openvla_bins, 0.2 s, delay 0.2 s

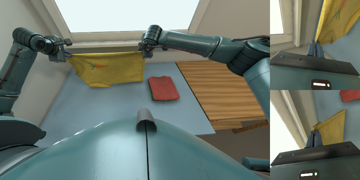R 54 -235 554, -8 -14 99, 6 99 14, 5. L -383 -205 523, -7 -14 99, 5 99 14, 5. Base. Head 5 52. Camera 564, 0 -62 -79

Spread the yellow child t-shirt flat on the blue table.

130 144 120 127 130 130 15 129 140 125 126 129 130 16 128 128 128 128 128
